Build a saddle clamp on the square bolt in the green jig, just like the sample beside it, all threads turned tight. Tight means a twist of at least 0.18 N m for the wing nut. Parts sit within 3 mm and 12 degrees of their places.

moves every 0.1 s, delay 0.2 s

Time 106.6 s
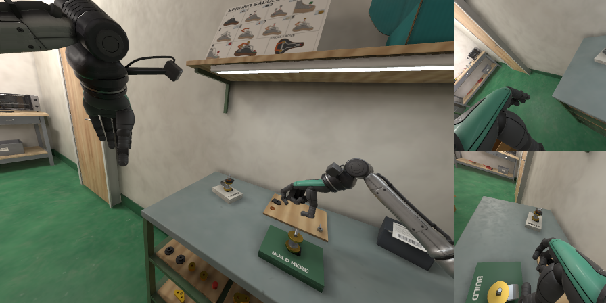C515 R560579362480597486443500582030t516516607i516578608m506544574r490540566l479539560e612569281 L442532330500600501552500415096t515512623i521394624m504394625r487393622l472396602e412518243

R509516561513490485500
R510519560513490486500
R510524558513490487500
R510528554512492489500e470468531
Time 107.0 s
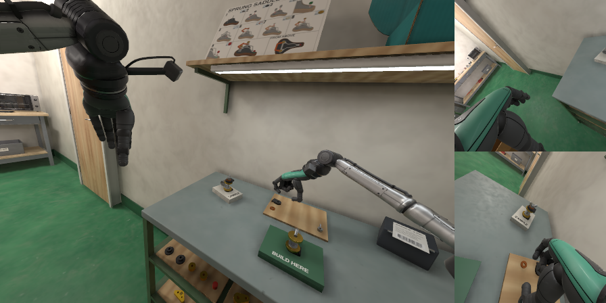C515 R563585389502600501431501572030t516516607i516578608m506544574r490540566l479539560e606547294 L442532330500600501552500415096t515512623i521394624m504394625r487393622l472396602e412518243

R508532542509495493500e471487527
R505533528506497496500
R503520514
R502508504
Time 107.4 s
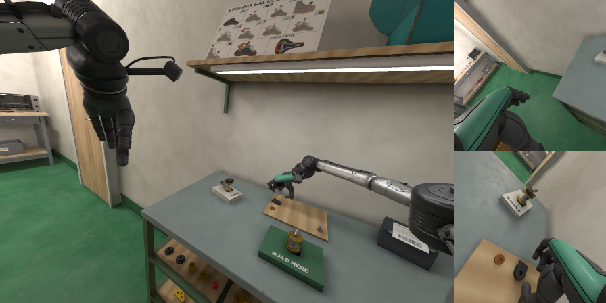C515 R566596407511599512425500566030t516516607i516578608m506544574r490540566l479539560e596538304 L442532330500600501552500415096t515512623i521394624m504394625r487393622l472396602e412518243

hold
hold
hold
hold
